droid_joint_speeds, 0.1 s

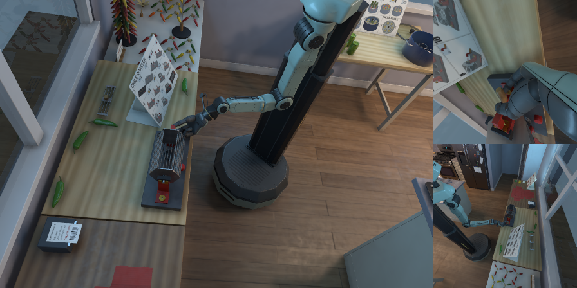R joints 33 -7 103 16 -40 156, 575 -282 88, 95 -31 8, 5 -9 -99, 17, tips 22 30 149, 22 77 149, 8 54 81, -13 51 72. Torso joints 687. Base. Camera 1279 370 1352, -51 -29 -81, -66 74 15

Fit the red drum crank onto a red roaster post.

[0.00, 0.00, 0.00, 0.00, 0.00, 0.00, 0.80, 0.000, 0.000, 0.000, -0.017, 0.014, 0.001, 0.000, 0.000, 0.000, 0.000, -0.009, 0.018, 0.000, 0.000, 0.000, 0.00]
